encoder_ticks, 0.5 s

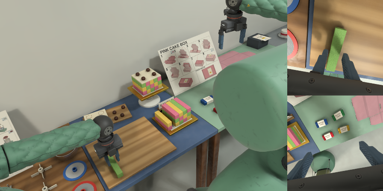R joints 106 62 -93 95 -82 99 -147, 791 -462 1142, 0 0 -100, 0 -100 0, 110. L joints 97 57 -115 124 82 -72 77, 619 255 842, 0 0 -100, 18 -98 0, 34. Torso joints 637. Camera -81 269 1642, 79 -22 -58, -35 -93 -12
3253,2750,988,3124,1117,3179,379,110,3154,2698,741,3457,2983,1231,2927,34,637

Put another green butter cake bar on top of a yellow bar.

3254,2751,988,3124,1117,3179,379,110,3124,2692,733,3448,2947,1249,2936,34,637
